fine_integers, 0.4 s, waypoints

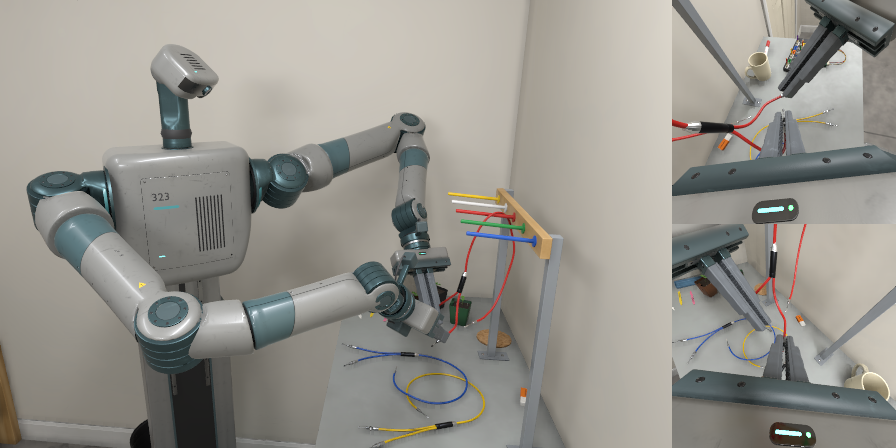R 478 425 1034, -15 75 -64, 98 19 0, 6. L 422 456 1032, 65 -17 -74, -26 -97 0, 6. Camera 1165 -196 1554, -84 45 -29, 48 88 0
47765,42526,103419,-15087,-18309,-7008,624,42193,45572,103242,28227,-3669,10889,625

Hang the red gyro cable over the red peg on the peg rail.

48041,44814,102120,-15154,-18006,-7294,0,42142,47893,102096,28574,-2028,11660,0
